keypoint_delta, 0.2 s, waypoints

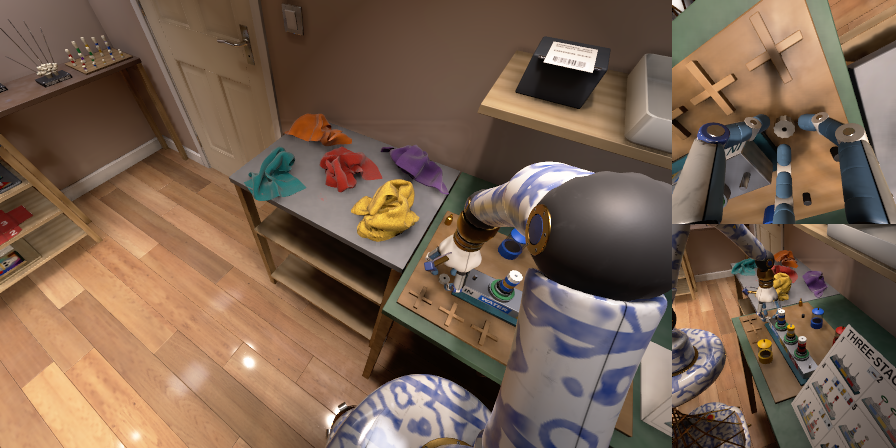R 278 648 353, 0 100 -1, 4 1 100, 38, tips 0 -27 146, 23 14 147, -24 14 147. Base. Camera 683, 0 78 63, 100 0 0

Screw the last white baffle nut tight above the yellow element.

R500509500500501496500500505t500500500i499499500m500500500 B500500500
